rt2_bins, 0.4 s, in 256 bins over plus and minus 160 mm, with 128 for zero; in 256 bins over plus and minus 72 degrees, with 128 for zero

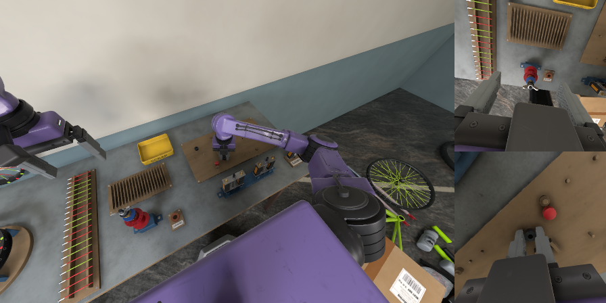R 476 -201 18, 0 1 -100, 48 88 0, 20. L 443 201 312, 0 0 -100, 0 -100 0, 94. Base. Head -27 55. Camera 115 -33 620, 52 -26 -82, -45 -89 0

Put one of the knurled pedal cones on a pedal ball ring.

0 113 131 170 128 128 155 225 128 128 128 128 128 128 0 128 128 128 128 128
